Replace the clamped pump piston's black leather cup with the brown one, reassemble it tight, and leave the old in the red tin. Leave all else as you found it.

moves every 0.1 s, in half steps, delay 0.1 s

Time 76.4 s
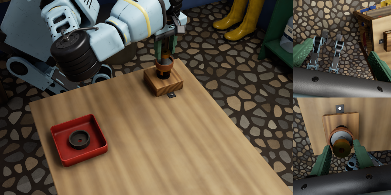C545 R517661457500600500431500428043e461626408 L524630526500600500495500400110e511595599

R500500500502384501500
R500500500502384501500
R500500500500390500500e504504501
R500500500500430500500
R500502500499474502500
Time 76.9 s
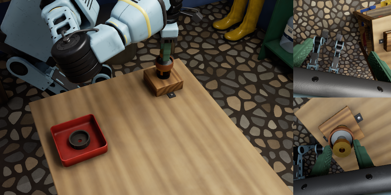C545 R517661457500600500519500402043e461626408 L524630526500600500495500400110e511595599

hold
R500500500500500500500
hold
R500500500500500500460
R500500500500500500460
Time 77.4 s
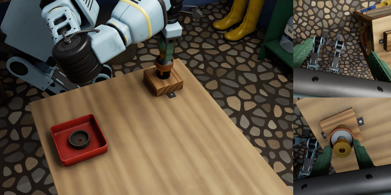C545 R517661457500600500530500405043e461626408 L524630526500600500495500400110e511595599

R500500500500500500460
R500500500500500500490
R500500500500508500490
R500500500500548500490
R500500500498592499500e500498500
